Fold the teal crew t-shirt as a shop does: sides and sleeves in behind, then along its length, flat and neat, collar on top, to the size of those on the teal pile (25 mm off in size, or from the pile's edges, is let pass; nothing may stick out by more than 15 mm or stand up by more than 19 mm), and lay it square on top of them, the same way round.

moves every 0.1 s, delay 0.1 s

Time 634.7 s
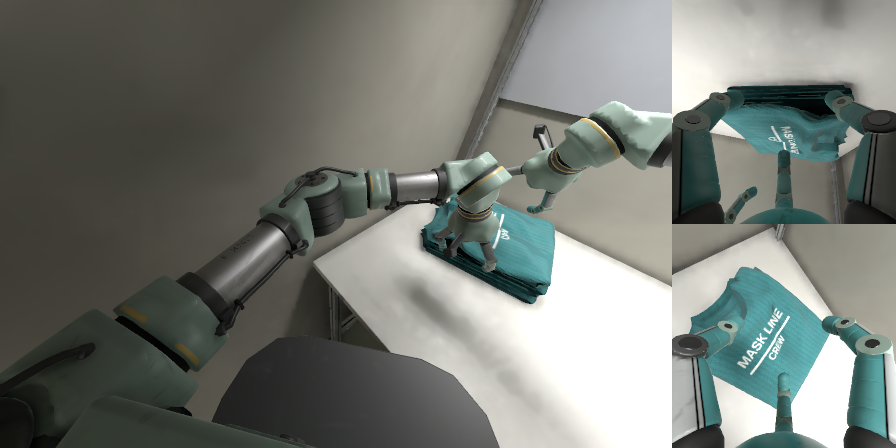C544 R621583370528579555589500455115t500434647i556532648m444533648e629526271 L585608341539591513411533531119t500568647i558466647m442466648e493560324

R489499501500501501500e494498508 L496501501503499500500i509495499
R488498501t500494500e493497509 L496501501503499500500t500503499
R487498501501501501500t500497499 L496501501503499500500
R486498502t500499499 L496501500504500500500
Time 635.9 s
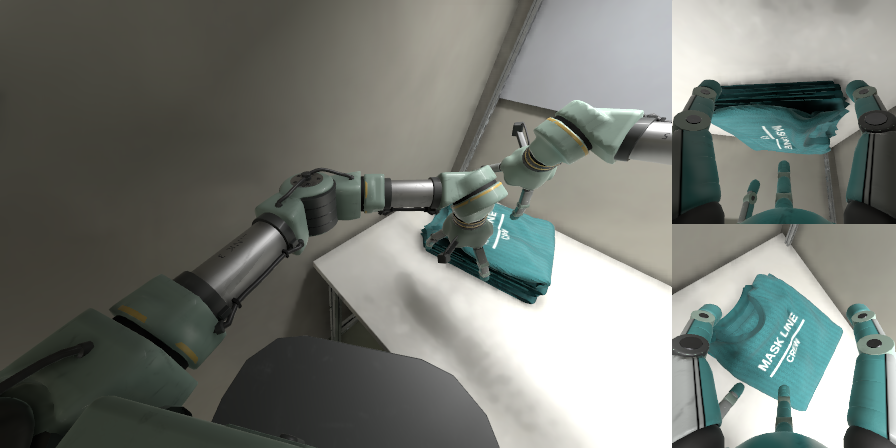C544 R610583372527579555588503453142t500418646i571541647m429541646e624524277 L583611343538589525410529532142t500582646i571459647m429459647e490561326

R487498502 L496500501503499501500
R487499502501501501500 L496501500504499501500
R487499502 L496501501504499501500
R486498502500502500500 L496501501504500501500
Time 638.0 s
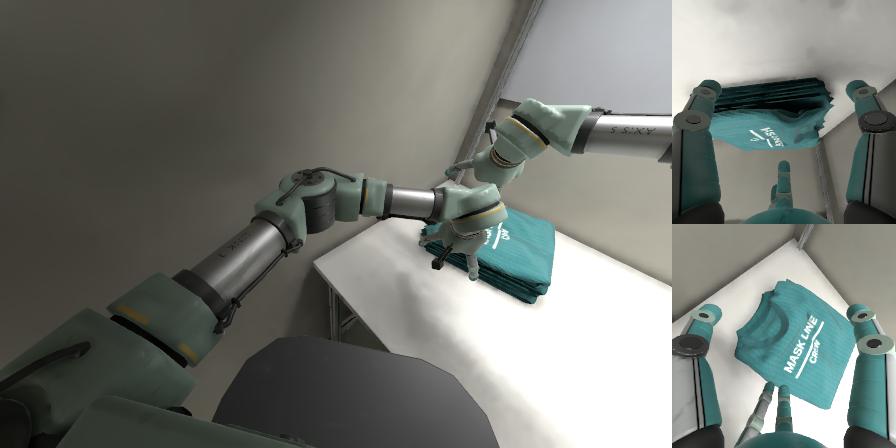C544 R597583375527579555586506449142t500418646i571541647m429541646e618523284 L580613346533587537408521533142t500582646i571459647m429459647e490560326

R501503500503499505500 L498501497500500501500
R502505501503498508500 L498502496
R503507501504498510500 L498503496499499501500
R504509502504498512500 L497503496499499501500
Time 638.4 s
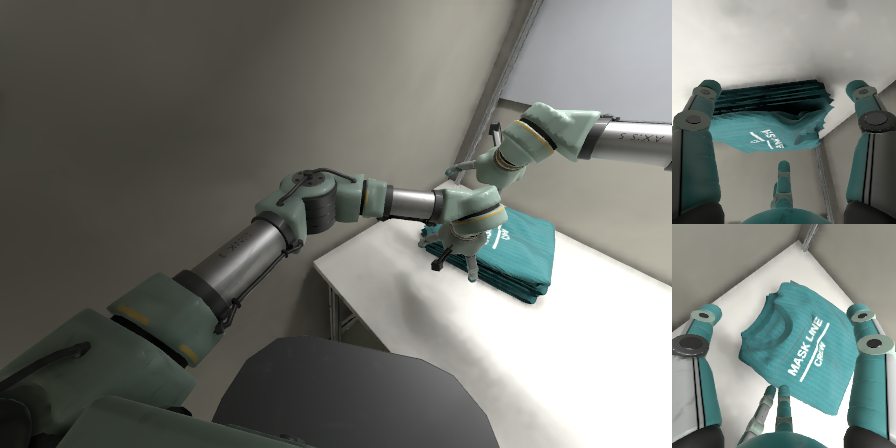C544 R597585376520579558586515451142t500418646i571541647m429541646e622527282 L580614345532587537408520533142t500582646i571459647m429459647e490560325

R503510502504498513500 L497504496
R503510502503497513500 L497504495499500501500
R504510502502497514500 L497504495499500501500
R504509503501497514500 L497503495499500501500
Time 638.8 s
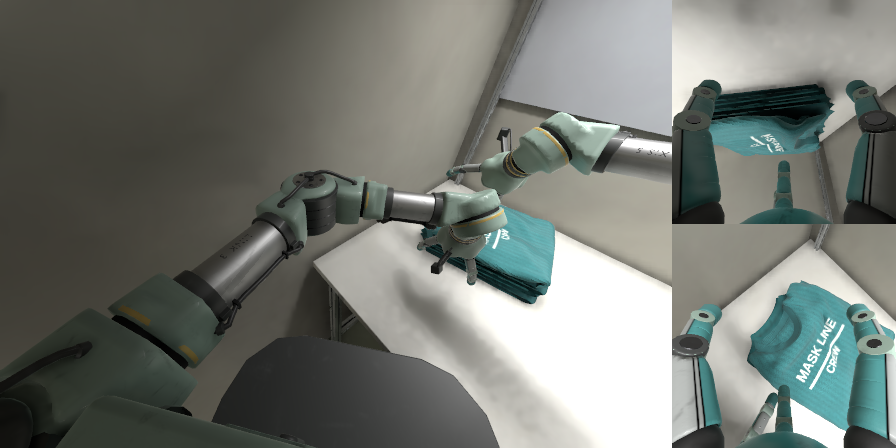C544 R599590377504579561583531454142t500418646i571541647m429541646e627534278 L579616344531588536407519532142t500582646i571459647m429459647e490561325

R504510503500498514500 L497503495499500501500
R503510503500498514500 L497504495499500501500
R503510503499498514500 L497504496499500502500
R503510503498497514500 L497504496
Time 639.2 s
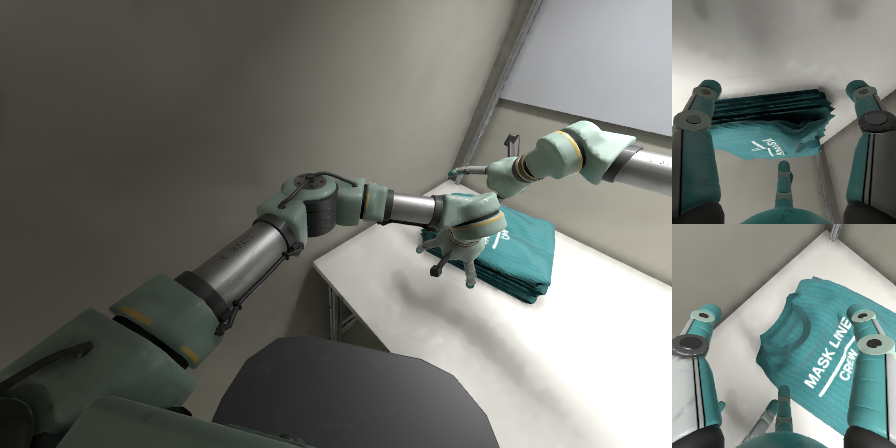C544 R600593379492579561579542456142t500418646i571541647m429541646e629540277 L578618342530589535407518532142t500582646i571459647m429459647e490562325

R504510503497497514500 L497504496
R504510503497497513500 L496504495499500501500
R503510503496498513500 L496504495
R503510503495498513500 L497503495499500501500
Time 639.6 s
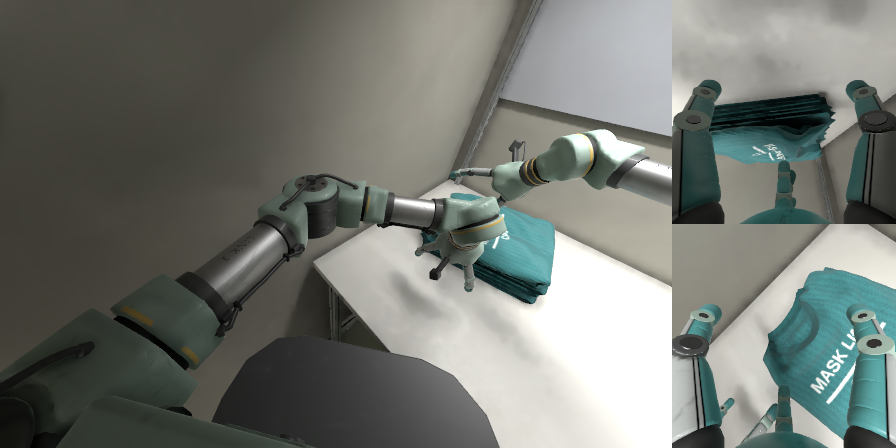C544 R601597380476579556572554456142t500418646i571541647m429541646e630545277 L577620341528590534407517532142t500582646i571459647m429459647e491562325

R503510503494498513500 L497504496499500501500
R503510503493497512500 L497504496499500502500
R503510503493497511500 L497504496
R502509503492497510500 L497503495499499501500
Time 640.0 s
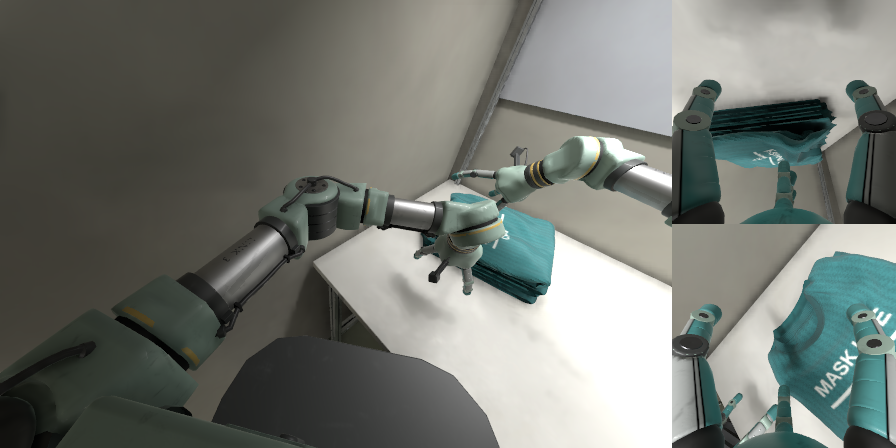C544 R602601381464579550566559454142t500418646i571541647m429541646e627550281 L577621340527591533406516531142t500582646i571459647m429459647e491563325

R503509503492498510500 L497503495499499501500
R502507503493498508500 L498502496
R501506502494499507500 L498502497
R500503500496499504500
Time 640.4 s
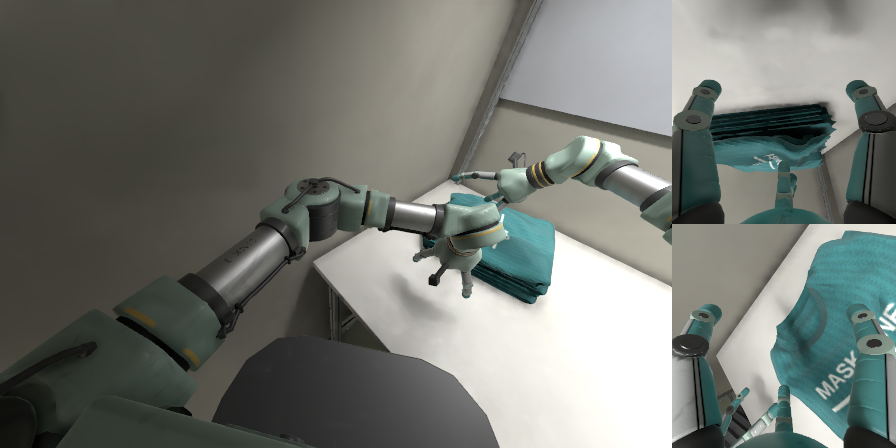C544 R603604382455579542561561450142t500418646i571541647m429541646e623553286 L577623339525591533406515530142t500582646i571459647m429459647e491564324

R499501499497500503500 L498500498
L498499498
hold
hold
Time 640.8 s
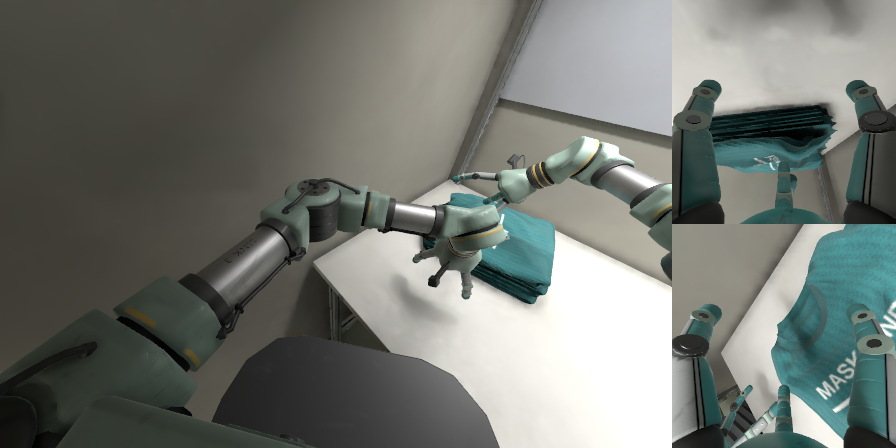C544 R603605382453579540559562448142t500418646i571541647m429541646e621554288 L576623339525591533406515531142t500582646i571459647m429459647e491564324

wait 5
R498500498t500504501i496498501m504498501
R498501499t500507502i491495503m509495503
R498503499500499499500t500502501i498499501m502499501
R498504500t500509502i489494503m511494503
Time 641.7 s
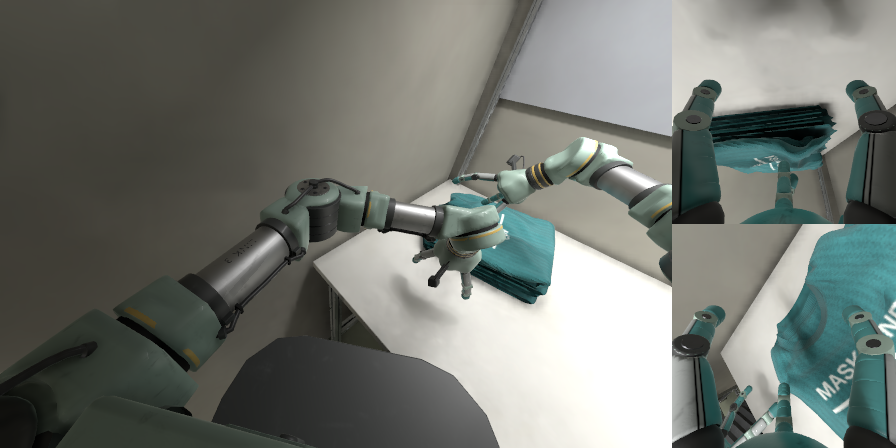C544 R603606383453579540560562449138t500423648i566538648m434539648e620554289 L576623339525591533406515531142t500582646i571459647m429459647e491564324

R498505499t500500499i501501498m499500498
R498505499t500505501i493496502m507496502
R498504499t500514502i482490502m518489502
R498504500t500500499i502501499m499500499
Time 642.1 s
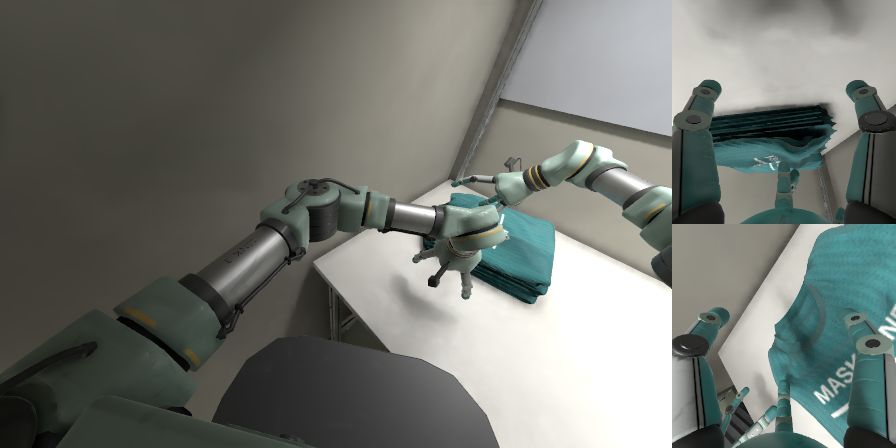C544 R603608383453579540560561449121t500430649i558534650m441534650e620555289 L576623339525591533406515530142t500582646i571459647m429459647e491564324

R498504500t500506500i492495500m508495500
R498505500t500494497i510505496m490506496
R498504500t500499499i504502498m497502498
R497504500t500494498i508505497m492505497
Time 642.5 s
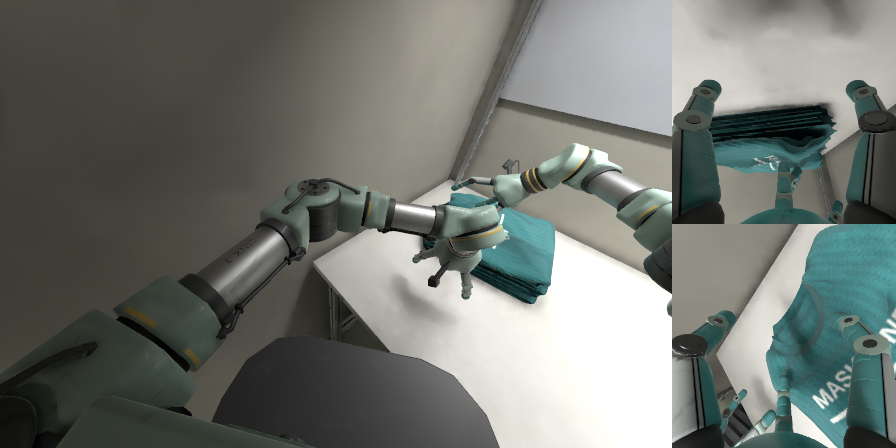C544 R603610384453579540560561449122t500430647i560534648m441534648e619557290 L576623339525591533406515531142t500582646i571459647m429459647e491564324

R496504500i505503498m495503498
R496504500
R496504500t500497500i503502500m497502500
R496504500i502501500
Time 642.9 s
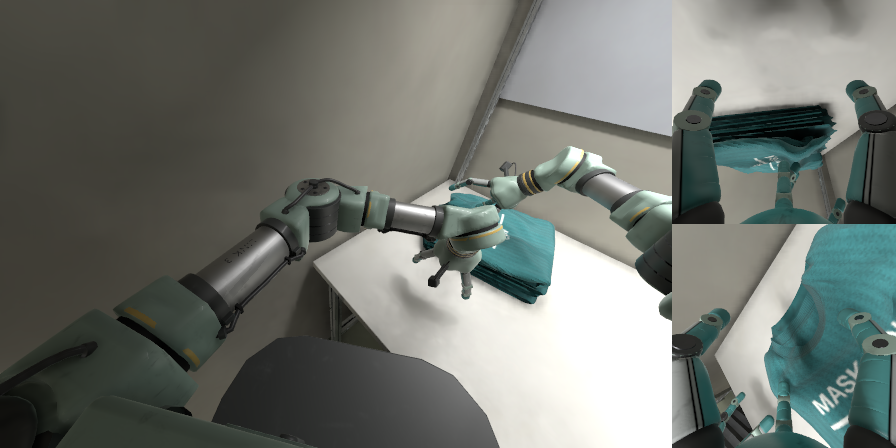C544 R602612384453579540560561449133t500426646i565537647m436537646e618558291 L576623339525591533406515531142t500582646i571459647m429459647e491564324

R496504499t500498500i502501500m498501500
R496504499
R496504500t500498500i502501500m498501500
R496504500i501501500
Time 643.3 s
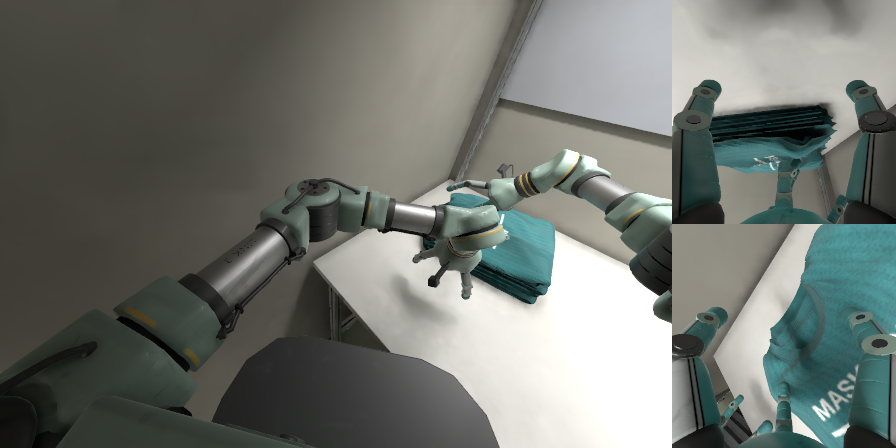C544 R602614385453579540560561449137t500423646i566538647m434538646e617559292 L576623339525591533406515531142t500582646i571459647m429459647e491564324

R496504500t500498500i502501500m498501500
R496504500
R496504500t500499500m499501500
R496504500t500499500
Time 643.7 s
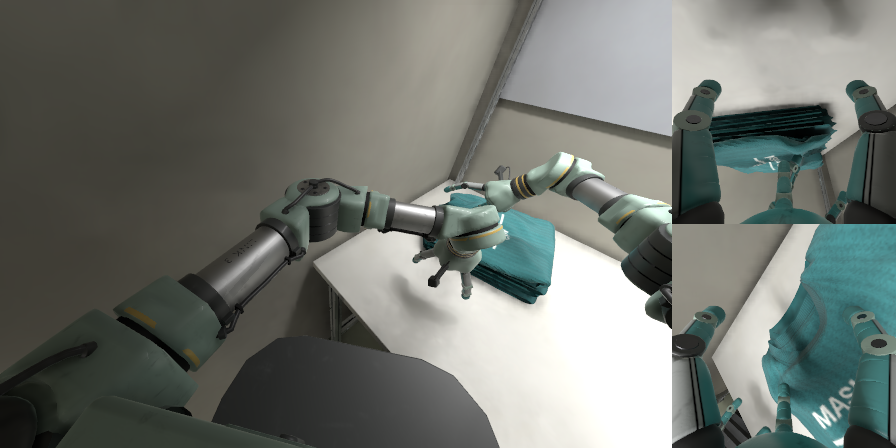C544 R601616386453579540560561449141t500422646i568539647m432539646e616560293 L576623339525591533406515531142t500582646i571459647m429459647e491564324

R496503500t500498500i501501500m498501500
R496503500
R496504500t500498500i502501500m498501500
R496504499
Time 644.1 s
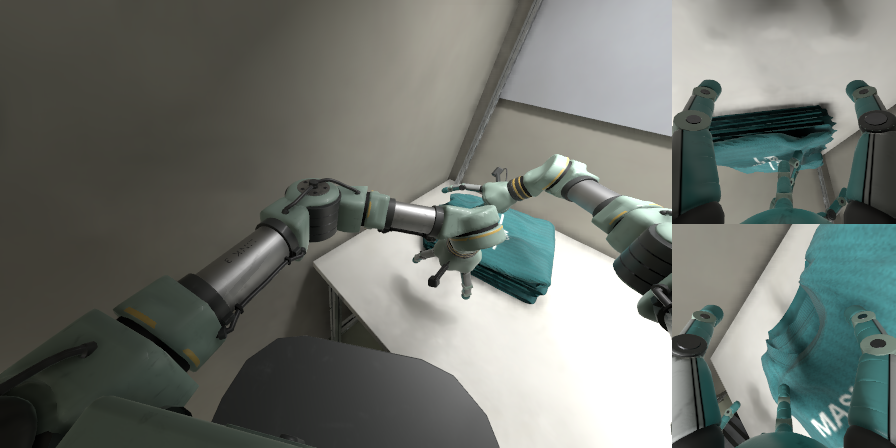C544 R601618386453579540560561449142t500420646i569540647m430540646e615561294 L576623339525591533406515531142t500582646i571459647m429459647e491564324

R496503499
hold
hold
hold
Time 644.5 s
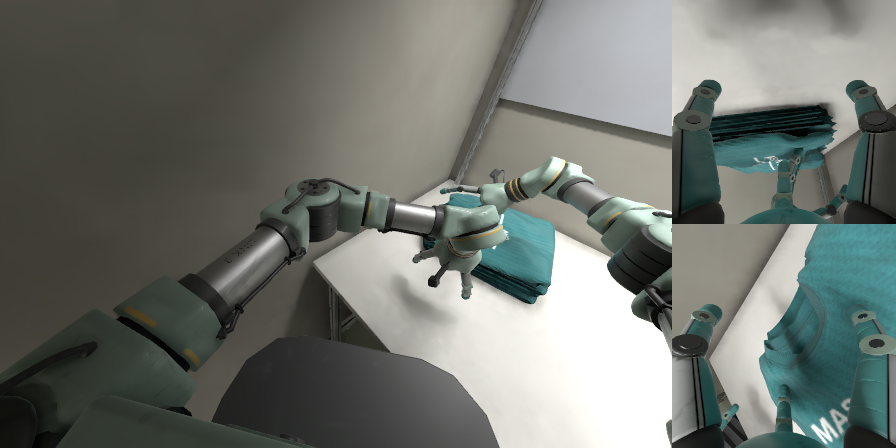C544 R600619387453579540560561449142t500419646i570541647m430541646e614562294 L576623339525591533406515531142t500582646i571459647m429459647e491564324

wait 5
R497499498501501500500
R496500499
R496501499
R496501500
R495501500
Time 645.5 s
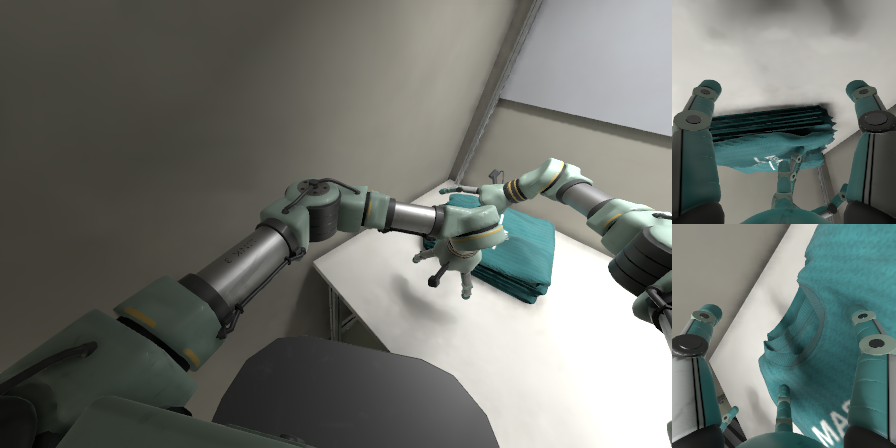C544 R600619387454579540560562449142t500419646i570541647m430541646e614562294 L576623339525591533406515531142t500582646i571459647m429459647e491564324

hold
R495500500
hold
R496500500m501499501
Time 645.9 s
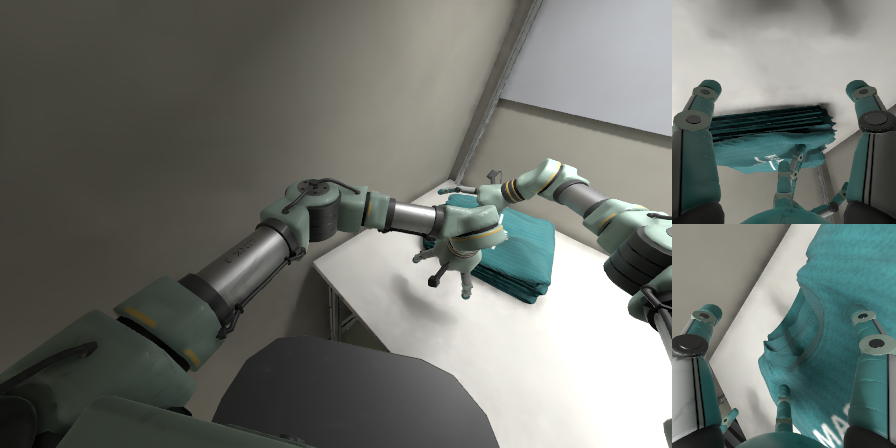C544 R599620388454579540560562449142t500419646i570541647m430541646e613563294 L576623339525591533406515531142t500582646i571459647m429459647e491564324

R496499500
R495500500
hold
R496499499
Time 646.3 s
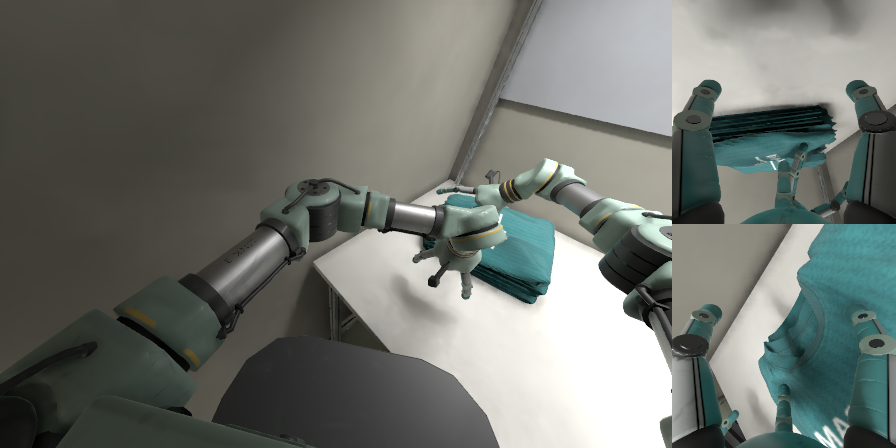C544 R598620388454579540560562449142t500419646i570541647m430540647e613563295 L576623339525591533406515531142t500582646i571459647m429459647e491564324

hold
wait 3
R498496498m500501500
R498492498
R498487498
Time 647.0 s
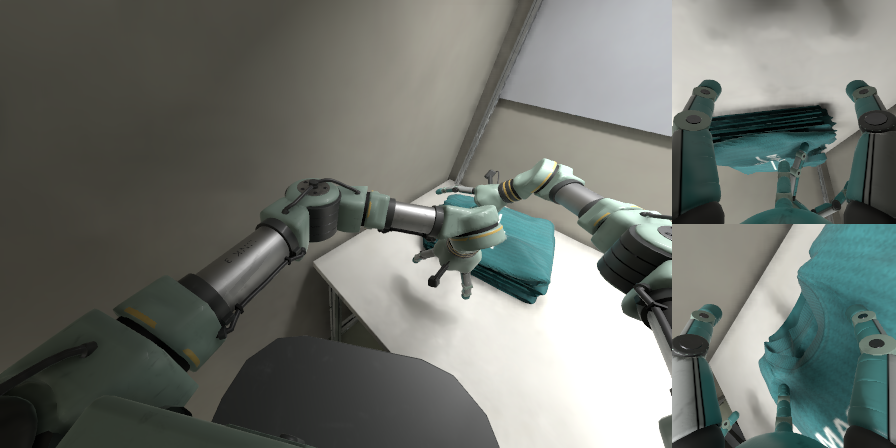C544 R598620389454579540560562449142t500419646i570541647m430541647e612563295 L576623339525591533406515531142t500582646i571459647m429459647e491564324

R498483497
R498478497
R499475497
R502472496501501495500
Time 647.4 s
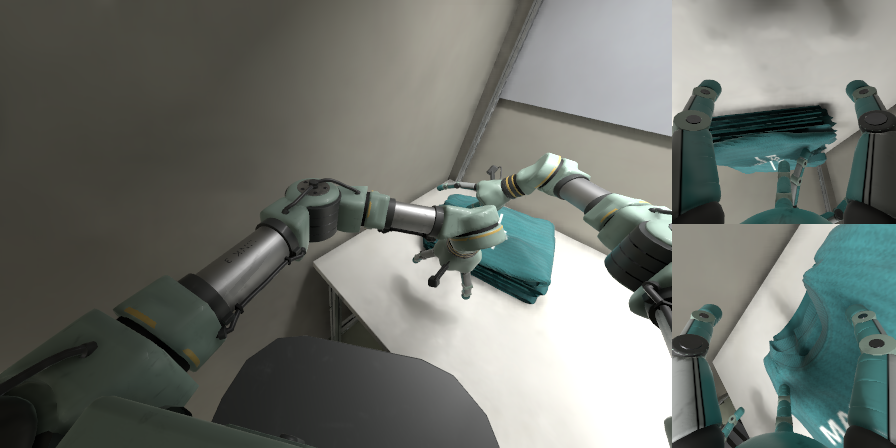C544 R598614388454579541560562449142t500419646i570541647m430541647e614559294 L576623339525591533406515531142t500582646i571459647m429459647e491564324

R505472493502502489500
R507473491503502485500
R509474490504502484500
R509475491504502484500
